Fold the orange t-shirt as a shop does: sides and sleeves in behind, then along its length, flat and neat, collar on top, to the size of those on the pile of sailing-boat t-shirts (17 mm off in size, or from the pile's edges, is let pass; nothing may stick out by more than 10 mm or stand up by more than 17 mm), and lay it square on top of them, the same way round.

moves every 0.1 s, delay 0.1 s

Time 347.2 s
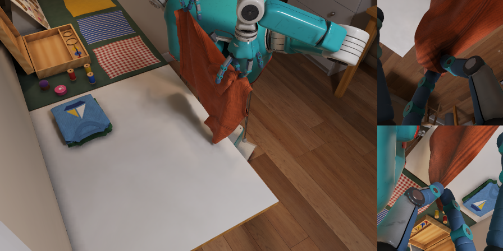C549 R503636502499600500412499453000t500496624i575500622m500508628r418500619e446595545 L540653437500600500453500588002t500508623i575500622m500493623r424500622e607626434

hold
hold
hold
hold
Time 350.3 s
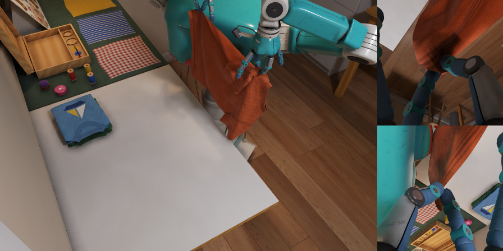C549 R515641507499600500409499459000t500496624i575500622m500508628r417500619e450596539 L557656444499600500459500591002t500508623i575500622m500493623r424500622e624629439

R499535500 L499524500
R501535502 L501524501
R499533501 L498523500
R487525496500501500500 L484514493500501500500
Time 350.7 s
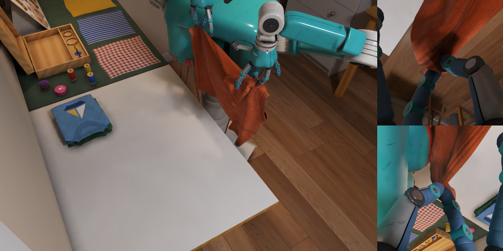C549 R515654507499600500409500459000t500496624i575500622m500508628r417500619e448599535 L557666444500600500459500591002t500508623i575500622m500493623r424500622e626632438

R475516491500502499500 L470505486500502500500e472498486
R468512489500502499500 L462501483500503500500
R469511489500502500500e478509506 L462500484
R472511489500503501500 L467504486500503500500
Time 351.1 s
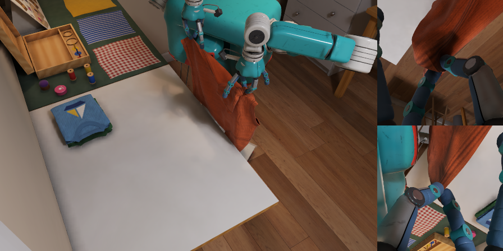C549 R506665504500600500408500461000t500496624i575500622m500508628r417500619e440603534 L546672439500600500461500592002t500508623i575500622m500493623r424500622e616633433

R473510491499503501500 L471507488499503501500
R473510491499503500500 L472508490499503501500
R474510492500503500500 L472508490500503500500
R473510491500503500500 L471509490500503500500
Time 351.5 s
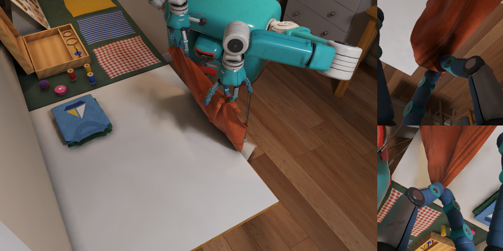C549 R494671499500600499406500465000t500496624i575500622m500508628r417500619e432607537 L532675433500600500465500594002t500508623i575500622m500493623r424500622e603634428

R473511491500503501500 L471510490500503501500
R472516490 L470516489e473506496
R470522489499501502500 L469522488
R468525488498500503500 L468525488
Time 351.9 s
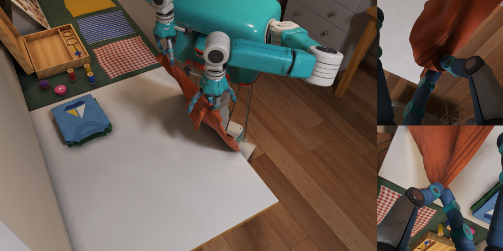C549 R483675495499600500405499469000t500496624i575500622m500508628r417500619e425612539 L521679429500600500469500595002t500508623i575500622m500493623r424500622e591637426

R468525489498500503500 L468526489
R469525489498500503500 L468525489
R469525489498500503500e488514502 L469525489
R470527489498501503500e491513500 L471527489500501500500
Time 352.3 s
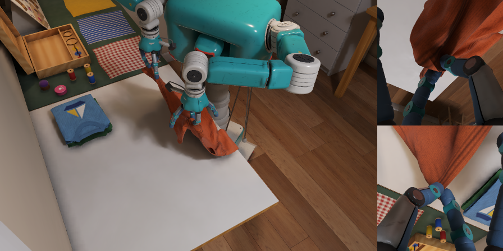C549 R469687490496600498405495469000t500496624i575500622m500508628r417500619e418620540 L507691424500600500469500595002t500508623i575500622m500493623r424500622e577643425

R473529490498501503500 L474529490
R474530490499501503500 L475530491500502501500
R474530490498501503500 L475530492
R474530490498502503500 L475530492499502500500
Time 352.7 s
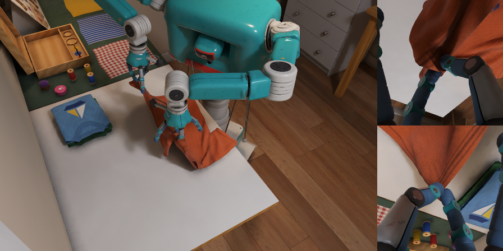C549 R455701484491599495405490471000t500496624i575500622m500508628r417500619e413626539 L493705418500600501470500596002t500508623i575500622m500493623r424500622e565651426

R475528492498502503500 L477528492
R485517495 L486516495
L496505499
R501498501 L501498501500500501500
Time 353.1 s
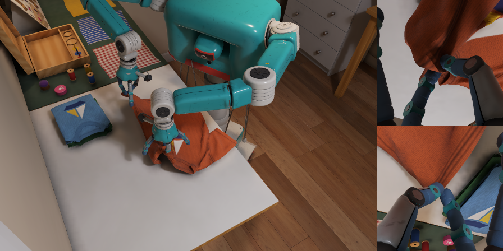C549 R445713480487599493405486473000t500496624i575500622m500508628r417500619e410633538 L484717415501600500472500596002t500508623i575500622m500493623r424500622e554658430

hold
hold
hold
hold
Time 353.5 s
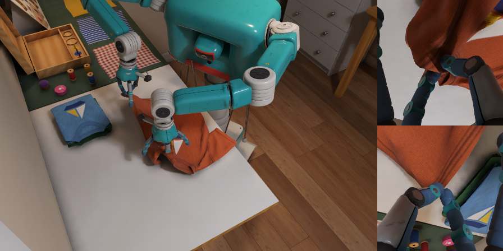C549 R445713480487599493405486473000t500496624i575500622m500508628r417500619e410633538 L484717415500600500472500596002t500508623i575500622m500493623r424500622e554659429

hold
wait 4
R493509501 L492504502
R485519502 L484509503
R481524503e493512503 L480512504
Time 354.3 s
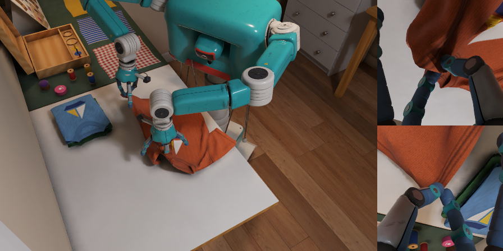C549 R443716481487599493405486473000t500496624i575500622m500508628r417500619e410634538 L482718415500600500472500596002t500508623i575500622m500493623r424500622e553659430

R482523503e494511503 L482511504
R485522502e494512502 L486509503
R487521502 L489508502
R488520502 L489507502
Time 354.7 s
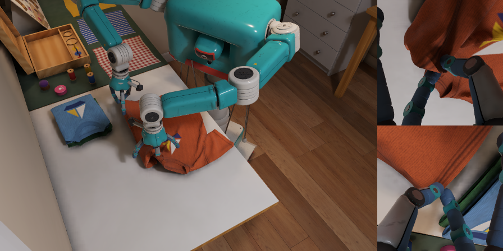C549 R435727481487599493405486473000t500496624i575500622m500508628r417500619e407639540 L474723416500600500472500596002t500508623i575500622m500493623r424500622e544663435

R490519502 L491507502
R494512502 L495503501
hold
hold
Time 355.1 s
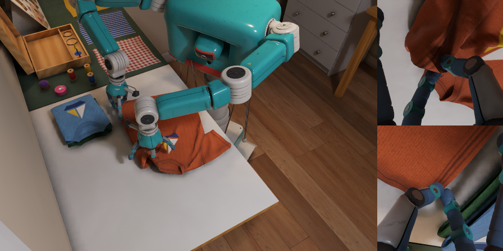C549 R431734482487599493405486473000t500496624i575500622m500508628r417500619e405644540 L471726416500600500472500596002t500508623i575500622m500493623r424500622e540665439

R501498501 L500498501
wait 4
Rr498500498
R500498500t500503496i505500498m500488492r496500497
R499497500t500490499i514500492m500504496r494500496
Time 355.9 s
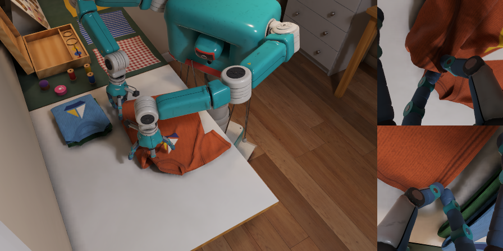C549 R432734482487599493405486473000t500496624i575500622m500508628r417500619e405644540 L471726416500600500472500596002t500508623i575500622m500493623r424500622e539665439

Rt500480500i516500490m500515496r488500491
Rt500479500i514500491m500518497r489500492
R500495502500500499500t500486500i511500492r493500495
R501480503501500498500t500495500i506500495m500508500
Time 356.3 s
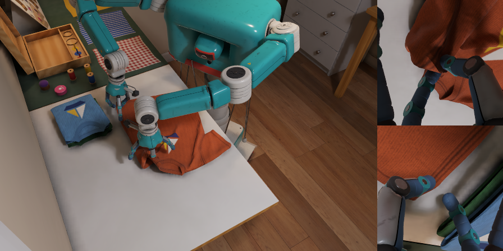C549 R431733482487599493405486473016t500484624i588500615m500513624r412500615e405644540 L471726416500600500472500596002t500508623i575500622m500493623r424500622e539665439

R503466506502500497500t500499500r496500497
R509466511503500496500m500501500
R515473514502500496500r497500497
R518477516502500496500e502486510
